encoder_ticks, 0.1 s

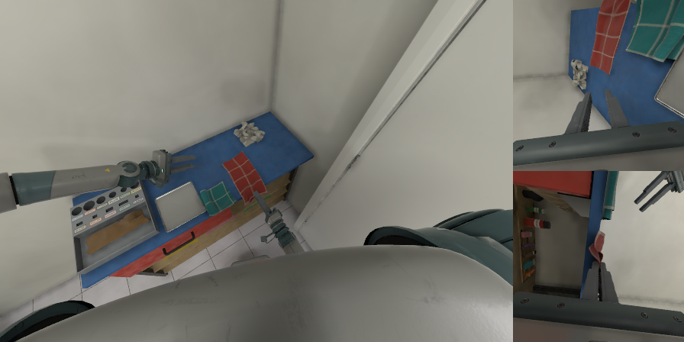R joints -16 -2 -6 72 -25 38 107, 487 -90 788, 94 35 4, -4 -2 100, 3. L joints 71 50 -116 98 -38 -4 -151, 637 175 937, 48 -65 -59, -48 36 -80, 30. Torso joints 897. Base. Head -12 58. Camera 121 -12 1608, 51 -11 -85, -21 -98 0
1868,2024,1975,2865,1763,2480,3267,3,2858,2616,726,3164,1621,2002,325,30,897,0,0,2048,1911,2709

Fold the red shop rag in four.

1874,2022,1977,2848,1764,2487,3262,3,2858,2616,727,3164,1621,2002,325,30,897,0,0,2048,1911,2709
